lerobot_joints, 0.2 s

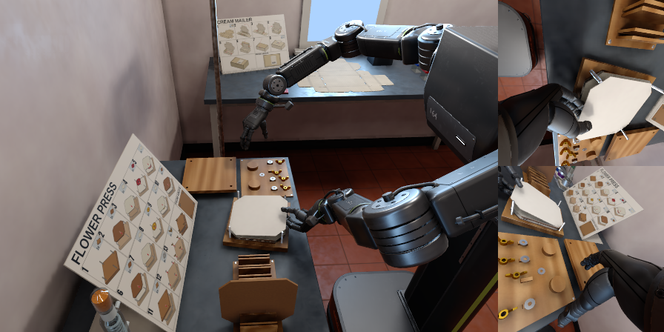R joints 70 67 -95 85 105 -32 -35, 534 -344 107, 0 0 -100, 77 64 0, 81, tips 13 -11 103, 20 89 104, 6 89 105, -8 34 56, -18 33 50. L joints 75 20 -128 104 1 -41 -80, 468 -37 62, 73 -67 -15, 13 -7 99, 12, tips 13 -27 105, 20 -52 105, 6 -52 105, -9 -34 53, -18 -33 47. Torso joints 764. Base. Camera 596 610 736, -3 -79 -61, -100 4 0
{"right_j1.pos": 69.7, "right_j2.pos": 66.6, "right_j3.pos": -95.5, "right_j4.pos": 85.3, "right_j5.pos": 105.5, "right_j6.pos": -31.8, "right_j7.pos": -34.6, "right_grip.pos": 100, "right_thumb_x.pos": 13.0, "right_thumb_y.pos": -10.7, "right_thumb_z.pos": 103.2, "right_index_x.pos": 19.5, "right_index_y.pos": 88.8, "right_index_z.pos": 104.0, "right_middle_x.pos": 5.6, "right_middle_y.pos": 89.4, "right_middle_z.pos": 105.5, "right_ring_x.pos": -8.3, "right_ring_y.pos": 33.8, "right_ring_z.pos": 55.6, "right_little_x.pos": -17.7, "right_little_y.pos": 33.1, "right_little_z.pos": 49.7, "left_j1.pos": 74.8, "left_j2.pos": 20.0, "left_j3.pos": -128.2, "left_j4.pos": 103.7, "left_j5.pos": 0.5, "left_j6.pos": -41.2, "left_j7.pos": -80.3, "left_grip.pos": 15, "left_thumb_x.pos": 13.1, "left_thumb_y.pos": -27.3, "left_thumb_z.pos": 104.6, "left_index_x.pos": 20.2, "left_index_y.pos": -51.7, "left_index_z.pos": 105.2, "left_middle_x.pos": 5.5, "left_middle_y.pos": -52.3, "left_middle_z.pos": 104.9, "left_ring_x.pos": -8.5, "left_ring_y.pos": -33.6, "left_ring_z.pos": 53.1, "left_little_x.pos": -18.0, "left_little_y.pos": -33.0, "left_little_z.pos": 47.0, "t1.pos": 763.8, "forward.pos": 0.0, "left.pos": 0.0, "turn_left.pos": 0.0}

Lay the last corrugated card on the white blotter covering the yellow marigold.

{"right_j1.pos": 69.7, "right_j2.pos": 66.6, "right_j3.pos": -95.5, "right_j4.pos": 85.3, "right_j5.pos": 105.4, "right_j6.pos": -31.8, "right_j7.pos": -34.6, "right_grip.pos": 100, "right_thumb_x.pos": 13.0, "right_thumb_y.pos": -10.8, "right_thumb_z.pos": 103.3, "right_index_x.pos": 19.5, "right_index_y.pos": 88.8, "right_index_z.pos": 104.0, "right_middle_x.pos": 5.5, "right_middle_y.pos": 89.5, "right_middle_z.pos": 105.5, "right_ring_x.pos": -8.4, "right_ring_y.pos": 33.9, "right_ring_z.pos": 55.2, "right_little_x.pos": -18.3, "right_little_y.pos": 33.1, "right_little_z.pos": 49.7, "left_j1.pos": 75.4, "left_j2.pos": 19.9, "left_j3.pos": -128.4, "left_j4.pos": 104.1, "left_j5.pos": 1.7, "left_j6.pos": -40.8, "left_j7.pos": -80.4, "left_grip.pos": 15, "left_thumb_x.pos": 13.2, "left_thumb_y.pos": -27.0, "left_thumb_z.pos": 104.6, "left_index_x.pos": 20.2, "left_index_y.pos": -51.7, "left_index_z.pos": 105.1, "left_middle_x.pos": 5.0, "left_middle_y.pos": -52.3, "left_middle_z.pos": 104.9, "left_ring_x.pos": -8.6, "left_ring_y.pos": -33.6, "left_ring_z.pos": 54.2, "left_little_x.pos": -17.9, "left_little_y.pos": -33.1, "left_little_z.pos": 47.7, "t1.pos": 763.8, "forward.pos": 0.0, "left.pos": 0.0, "turn_left.pos": 0.0}
